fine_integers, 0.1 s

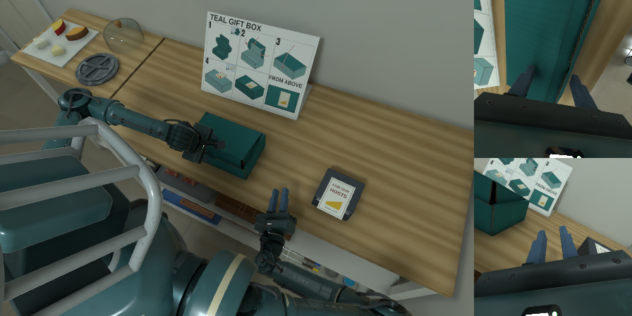R 391 -208 960, 98 19 -2, 17 -79 60, 24. L 449 57 972, 44 -3 -90, -90 4 -44, 63. Base. Camera 55 -288 1778, 42 27 -87, 41 -91 -8
39079,-20807,95984,18685,8276,19605,2428,44876,5727,97202,-19333,20194,-4834,6302,0,0,0

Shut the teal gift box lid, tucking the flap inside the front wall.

38502,-23505,95982,17484,10027,19002,2428,44476,5710,96293,-20154,21123,-3441,6252,-4,-13,-1
